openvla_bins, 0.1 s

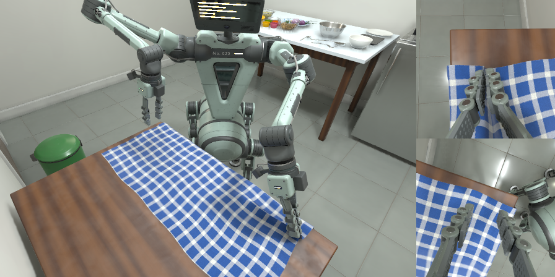R -206 -81 894, -13 71 69, 62 -49 62, 40. L 216 225 600, 25 94 21, -60 32 -73, 2. Camera 1339, 2 -77 -63

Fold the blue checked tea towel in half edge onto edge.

128 128 128 128 128 128 89 128 128 128 128 128 128 12
